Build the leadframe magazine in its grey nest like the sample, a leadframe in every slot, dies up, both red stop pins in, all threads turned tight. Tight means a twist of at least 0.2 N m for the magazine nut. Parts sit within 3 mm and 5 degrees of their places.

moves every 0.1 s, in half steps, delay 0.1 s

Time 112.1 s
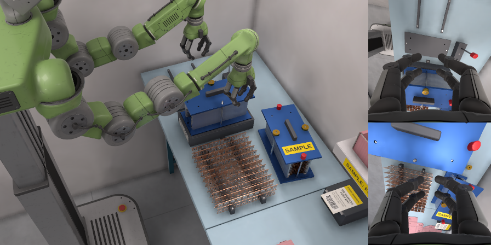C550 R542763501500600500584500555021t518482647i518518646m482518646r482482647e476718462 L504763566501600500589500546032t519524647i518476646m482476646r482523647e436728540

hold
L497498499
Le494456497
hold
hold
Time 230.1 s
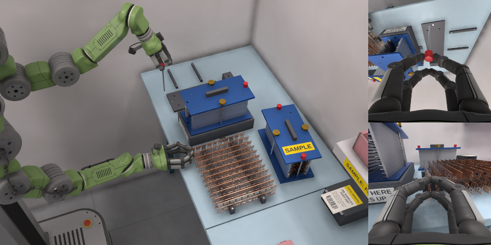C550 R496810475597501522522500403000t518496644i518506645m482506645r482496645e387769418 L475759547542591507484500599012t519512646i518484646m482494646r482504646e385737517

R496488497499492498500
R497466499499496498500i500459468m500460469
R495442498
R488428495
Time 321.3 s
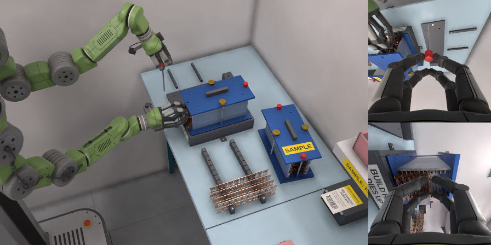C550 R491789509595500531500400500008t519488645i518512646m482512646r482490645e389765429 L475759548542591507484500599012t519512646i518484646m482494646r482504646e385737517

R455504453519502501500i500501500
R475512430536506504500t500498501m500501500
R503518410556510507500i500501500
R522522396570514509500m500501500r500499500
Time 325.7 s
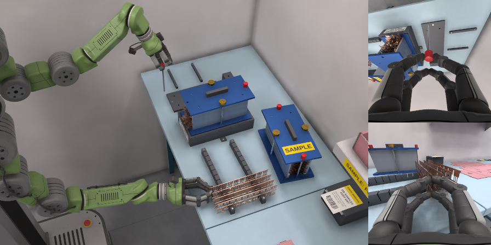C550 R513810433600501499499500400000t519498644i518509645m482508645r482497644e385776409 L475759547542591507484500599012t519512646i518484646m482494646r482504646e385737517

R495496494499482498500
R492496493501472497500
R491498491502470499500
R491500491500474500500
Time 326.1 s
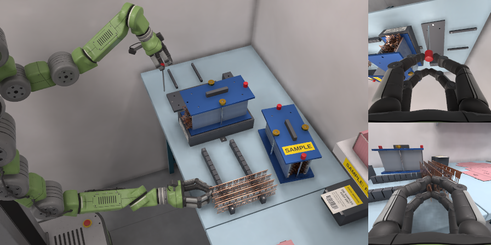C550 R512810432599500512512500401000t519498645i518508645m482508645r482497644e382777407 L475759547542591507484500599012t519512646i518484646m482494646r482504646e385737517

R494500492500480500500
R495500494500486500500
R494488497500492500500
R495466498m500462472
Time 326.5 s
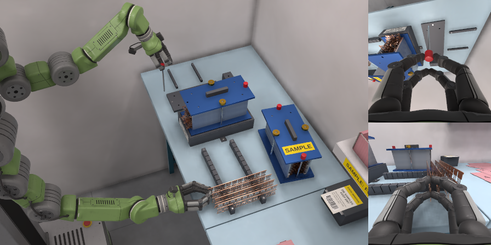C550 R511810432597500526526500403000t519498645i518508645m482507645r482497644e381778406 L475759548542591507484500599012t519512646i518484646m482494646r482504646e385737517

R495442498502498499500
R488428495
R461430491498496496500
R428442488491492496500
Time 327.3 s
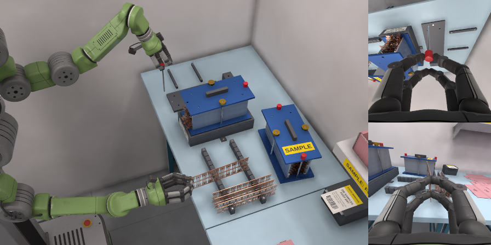C550 R490792433595500531531478407000t519498645i518508645m482507645r482497644e355773401 L474759547542591507484500599012t519512646i518484646m482494646r482504646e385737517

R462494522474500489500
R467496519478500489500
R467494519478500489500
R465494518479500491500
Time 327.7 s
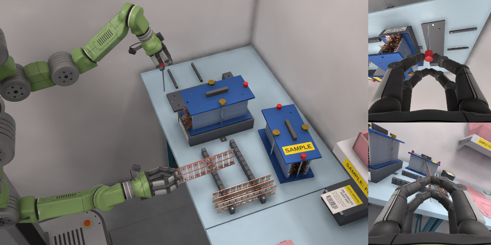C550 R482791437595499532529461413000t519498645i518508645m482507645r482497644e350775399 L475759547541591507484500599012t519512646i518484646m482494646r482504646e385737517

R464494521479500491500
R462494522478500489500
R464494521477502490500
R464496521477504491500
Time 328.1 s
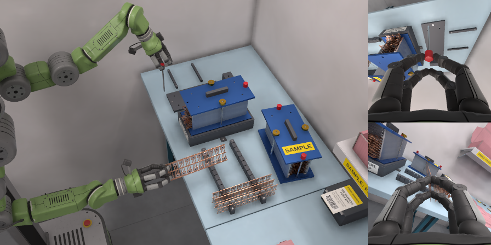C550 R475790441594498533526446420000t519498645i518508645m482507645r482497644e345774395 L475759547542591507484500599012t519512646i518484646m482494646r482504646e385737517

R464496521477502491500
R451494528470500486500
R429488541456500480500
R411488551445502477500
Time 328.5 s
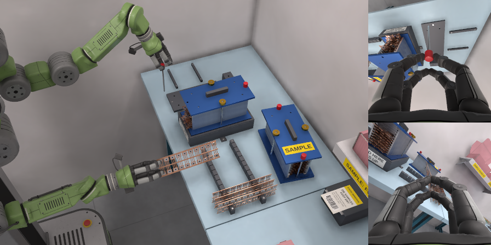C550 R467789446595497532521431431000t519498645i518508645m482507645r482497644e344771388 L475759547542591507484500599012t519512646i518484646m482494646r482504646e385737517

R406488553438502476500
R410486561441502477500
R421484573447502476500
R433482589457502477500
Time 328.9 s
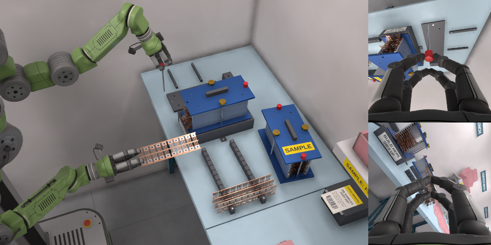C550 R449787457595495532508407464000t519498645i518508645m482507645r482497644e355767372 L474759547542591507484500599012t519512646i518484646m482494646r482504646e385737517

R447480602467500479500
R462478608475500482500
R475482603479500486500
R489486587486500490500
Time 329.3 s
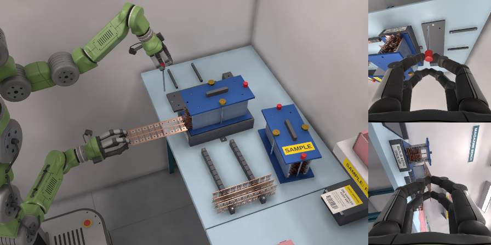C550 R438784476594491533494401489000t519498645i518508645m482507645r482497644e369771381 L475759547541591507484500599012t519512646i518484646m482494646r482504646e385737517

R505490565492500493500
R511494539
R508498516
hold
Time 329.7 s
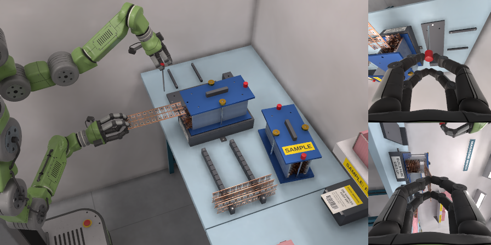C550 R438782491594488533489401496000t519498645i518508645m482507645r482497644e371774395 L475759548542591507484500599012t519512646i518484646m482494646r482504646e385737517

hold
hold
hold
R502506499
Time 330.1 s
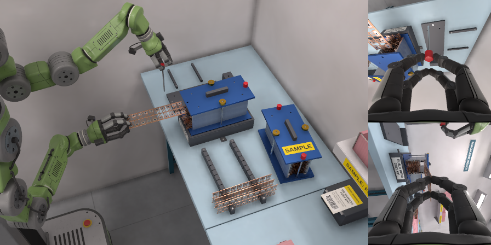C550 R438782491594488533489401496000t519498645i518508645m482507645r482497644e371774395 L475759547542591507484500599012t519512646i518484646m482494646r482504646e385737517

R505514497
R507516496
R507514496
hold
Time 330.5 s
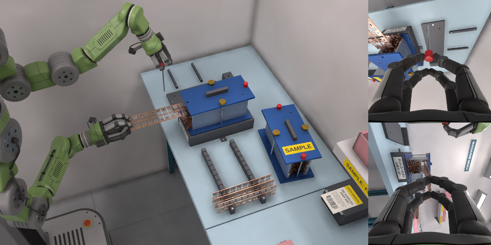C550 R439784491594488533489401496000t519498645i518508645m482507645r482497644e371774396 L475759548542591507484500599012t519512646i518484646m482494646r482504646e385737517

R501502497
Rt499526482
hold
R499498498
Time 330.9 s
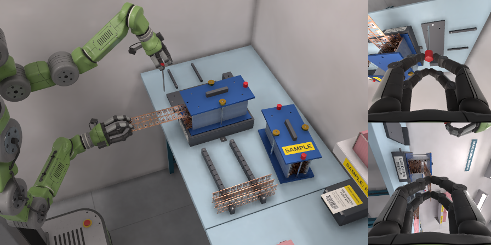C550 R440785491594488533489401496000t519498645i518508645m482507645r482497644e371774396 L475759547542591507484500599012t519512646i518484646m482494646r482504646e385737517

R510498502
R523498506
R533498512500500500500
R540500515497500504500
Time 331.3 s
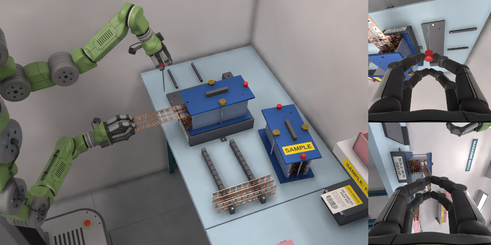C550 R444785492594488533489401496000t518498645i518508645m482507645r482497644e371774397 L475759547542591507484500599012t519512646i518484646m482494646r482504646e385737517

R552502522495500507500
R568504527494502510500
R584504531494502510500
R591504532494500510500
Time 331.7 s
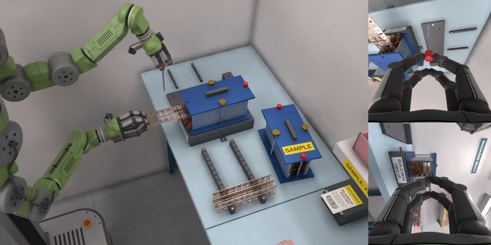C550 R456786497594494533494400499000t518497645i518508645m482507645r482497644e372774404 L475759547542591507484500599012t519512646i518484646m482494646r482504646e385737517

R595504532495500507500
R595502532
R595500532499500503500
R592500529
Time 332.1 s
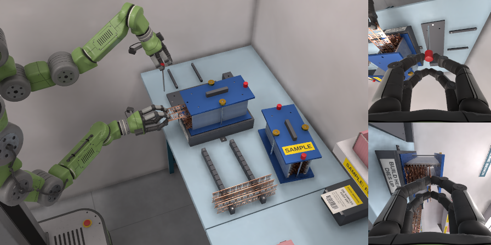C550 R476787505595498532497400502000t518497645i518508645m482507645r482497644e378773417 L475759548542591507484500599012t519512646i518484646m482494646r482504646e385737517

R577500523
R556500516
R529500508
R510498502499500503500
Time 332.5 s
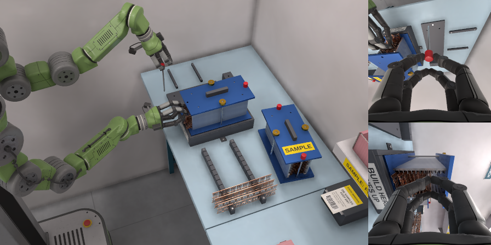C550 R491787509595499532498400502000t518497645i518508645m482507645r482497644e388771427 L475759548542591507484500599012t519512646i518484646m482494646r482504646e385737517

hold
hold
R496500497t500521487i500468479m500470481r500529481
Rt500507496i500488495m500489495r500511495 Lt500486494i500518493
Rt500499500i500500501m500500501r500500501
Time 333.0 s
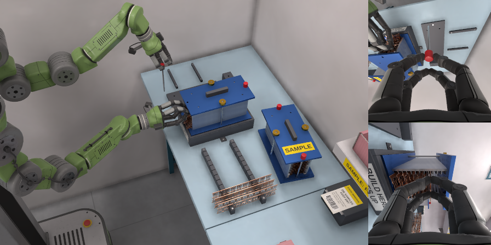C550 R491787510595500532499400502000t518497645i518508645m482507645r482496645e389770428 L475759548542591507484500599012t519512646i518484646m482494646r482504646e385737517

Rt500499500i500501500m500501500r500499500
Rt500499499i500502499m500502499r500499499
Rt500498499i500502499m500502499r500499498
Rt500497500i500503500m500503500r500497499
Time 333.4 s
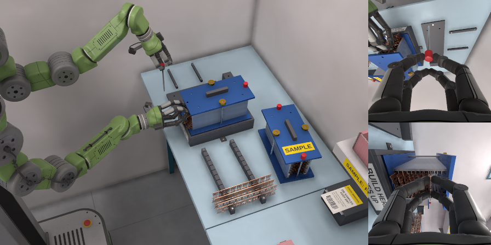C550 R491787510595500532499400502000t518494645i518510645m482510645r482494645e388770428 L475759548542591507484500599012t519512646i518484646m482494646r482504646e385737517

Rt500497500i500503500m500503500
Ri500501500m500501500
Rt500496501i500501501m500500501r500497501
R495498498t500496501i500500501m500501501r500496501
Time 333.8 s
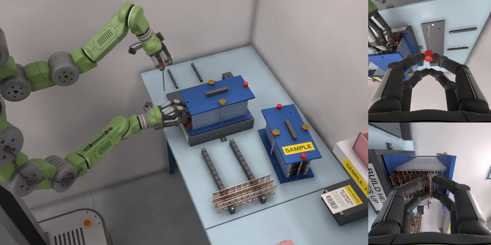C550 R491787510595500532499400502006t518491645i518513645m482512645r482491645e388770428 L475759548542591507484500599012t519512646i518484646m482494646r482504646e385737517

R480498492t500496501i500501501r500496502
R461500482t500497501m500502501
R451502467507502501500r500498501
R457504452519504501500
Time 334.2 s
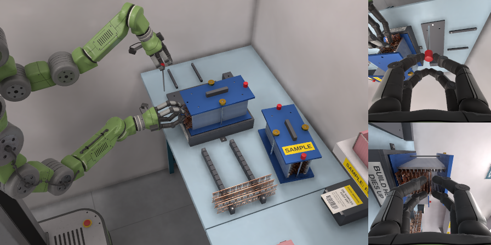C550 R486788507595500532500400502011t518487646i518513646m482513646r482487646e386771425 L475759548542591507484500599012t519512646i518484646m482494646r482504646e385737517

R484512430539506505500
R511520409556510507500
R525524397564512510500
R527524396565512509500
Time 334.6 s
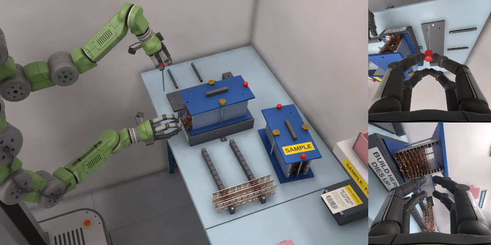C550 R485791492596496527504404472011t518486647i518514646m482514647r482486646e380774416 L474759547542591507484500599012t519512646i518484646m482494646r482504646e385737517

R527522396567512508500
R525522397568512510500
R526522398566512511500
R526522398565512509500
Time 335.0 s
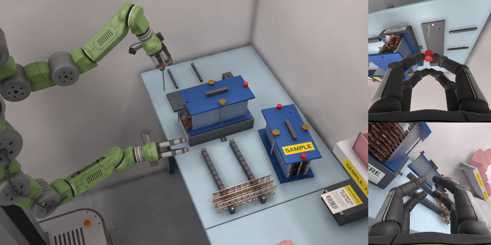C550 R492796468599493515506432427011t518486647i518514646m482514647r482486646e376777408 L475759547542591507484500599012t519512646i518484646m482494646r482504646e385737517

R528524398565512509500
R531524398564512510500
R534528401557512509500
R536532405548510506500
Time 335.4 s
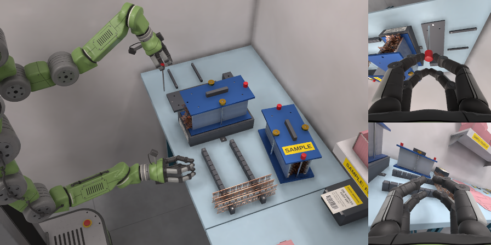C550 R497801449600495506504466406011t518486647i518514646m482514647r482486646e374778406 L475759547542591507484500599012t519512646i518484646m482494646r482504646e385737517

R540534407541508506500
R539536414535506507500 Lt499487494i501519492
R532530431528506506500
R523520450520506503500
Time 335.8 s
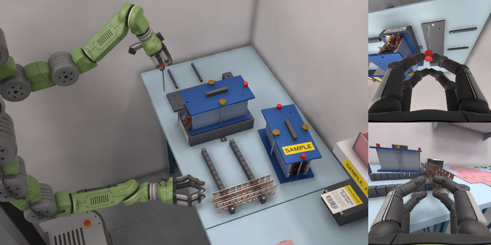C550 R506808431600499500500493400011t518486647i518514646m482514647r482486646e376778406 L475759547542591507484500599012t519512646i518484646m482494646r482504646e385737517

R510510472512504501500
R502502490
hold
R498498501
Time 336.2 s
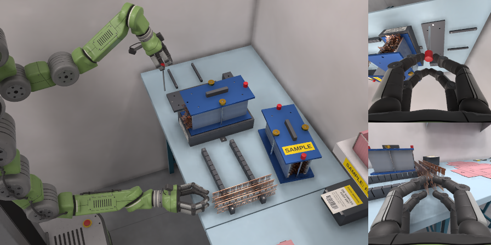C550 R508810426600500498498500400011t518486647i518514646m482514647r482486646e378778406 L475759547542591507484500599012t518512646i518484646m482494646r482504646e385737517

R500500500
R512498505
R523498509
R528498510
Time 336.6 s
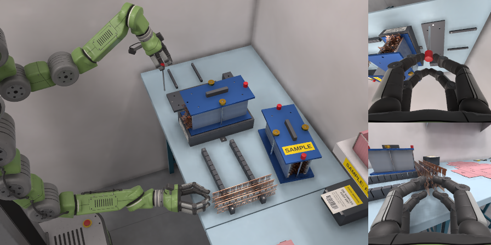C550 R510810426600500498498500400011t518486647i518514646m482514647r482486646e379778407 L475759547542591507484500599012t518512646i518484646m482494646r482504646e385737517

R524498508
R513496504
R503498501
hold
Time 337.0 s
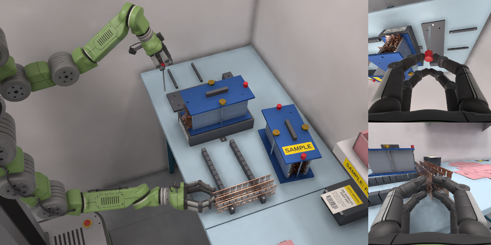C550 R514810428600500498498500400011t518486647i518514646m482514647r482486646e385778408 L475759547542591507484500599012t518512646i518484646m482494646r482504646e385737517

hold
Rt500503500i500498500m500497500r500502500
Rt500505500i500496500m500495500r500505500
R499500498t500505500m500495500
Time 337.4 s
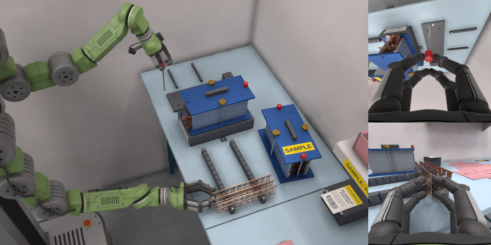C550 R514810428600500498498500400010t518488647i518513646m482513647r482487646e385778408 L475759547542591507484500599012t518512646i518484646m482494646r482504646e385737517

Rt500505500i500501500m500499500r500505500
Rt500505500r500505500
Ri500502500m500501499r500505500
Rt500503498i500493498m500492497r500505497
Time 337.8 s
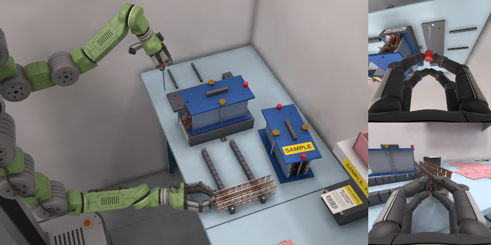C550 R514810428600500498498500400003t518494647i518513646m482512647r482493647e385778408 L475759547542591507484500599012t518512646i518484646m482494646r482504646e385737517

R499498498t500512493i500477490m500477489r500519489
Rt500522485i500463478m500462477r500532477
Rt500527480i500459470m500457468r500537470
R496498497i500461471m500459469
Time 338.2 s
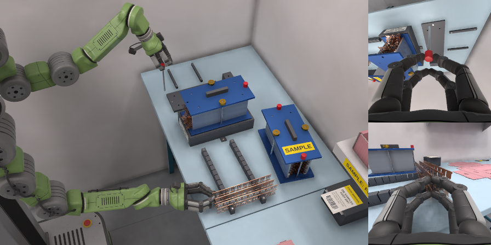C550 R515810428600500498498500400000t518497645i518508645m482508646r482497644e385778408 L475759547542591507484500599012t518512646i518484646m482494646r482504646e385737517

R496498497t500526482r500536471
R496498497500500500500t500525483
R498498496500496500500r500536472
R495496496500492500500
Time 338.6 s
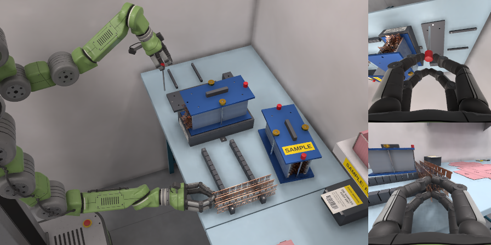C550 R515810427600500499499500400000t518498644i518508645m482508646r482497644e385778408 L475759547542591507484500599012t518512646i518484646m482494646r482504646e385737517

R495496494500484500500
R493496495501478497500 Lt501487494i499519491
R492498493501476497500 Li499519491
R492498493500476500500 Li499519492
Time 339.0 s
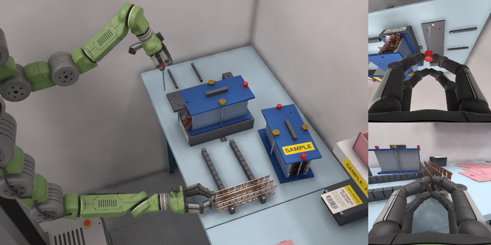C550 R514810427599499514514500401000t518497644i518508645m482507645r482497644e382778406 L475759547542591507484500599012t519512646i518484646m482494646r482504646e385737517

R494498492500476500500 Li499519492
R495500496500480500500 Li499519492
R495500498500488500500 Li499519492
R495484498500494500500 Li499519492
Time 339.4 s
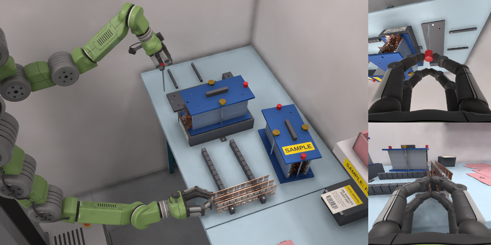C550 R513810426596500526526499404000t519497644i518508645m482507645r482497644e382778405 L475759548542591507484500599012t519512646i518484646m482494646r482504646e385737517

R497460499
R493438499502498499500
R484424495502498499500
R452432491496494497500
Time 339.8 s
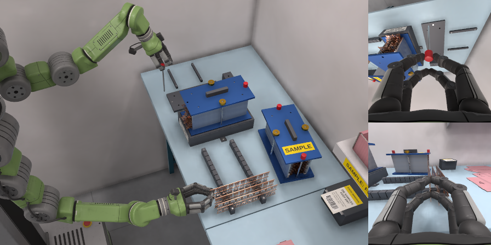C550 R512802426596501528528500404000t519497644i518508645m482507645r482497644e379778405 L475759547542591507484500599012t519512646i518484646m482494646r482504646e385737517

R420444490488492495500
R399464510474494489500
R397474536457496482500
R414484547454498481500
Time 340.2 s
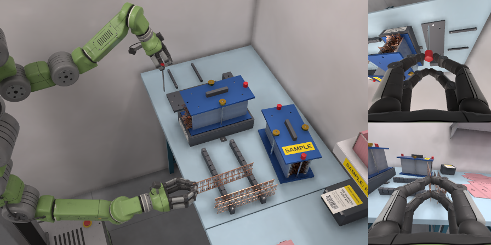C550 R496792426595501531531486406000t519497644i518508645m482507645r482497644e363776404 L475759547542591507484500599012t519512646i518484646m482494646r482504646e385737517

R437490540462500484500
R453492531470500486500
R457492529473500487500
R458492527474500489500
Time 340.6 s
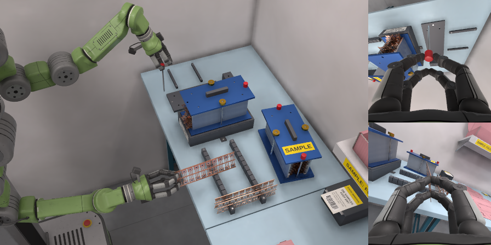C550 R483790434595499531528458414000t519497644i518508645m482507645r482497644e350775400 L475759547542591507484500599012t519512646i518484646m482494646r482504646e385737517

R460494523477500490500
R465494520481500490500
R468494521481500490500e488496477 Le503502501
R466496522482502491500e492484472
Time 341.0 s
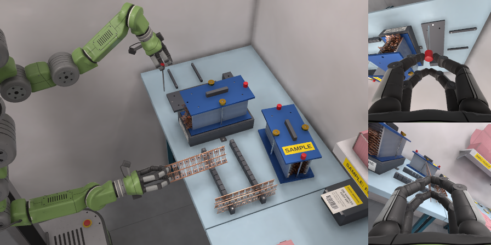C550 R475789439595498533526443422000t519497644i518508645m482507645r482497644e344775396 L475759547542591507484500599012t519512646i518484646m482494646r482504646e385737517

R468492521482502491500
R464500521477502491500
R452492529471502488500
R441490538465502484500
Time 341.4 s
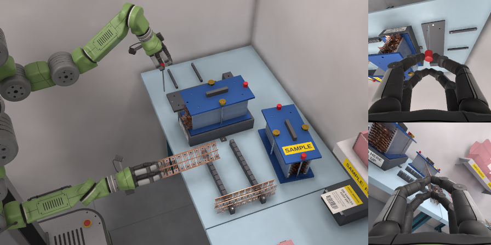C550 R469788443595497532521431431000t519497644i518508645m482507645r482497644e342772390 L475759547542591507484500599012t519512646i518484646m482494646r482504646e385737517

R431492545458502484500r500536473
R419488551449502479500
R410486561443502478500
R414484574445500477500
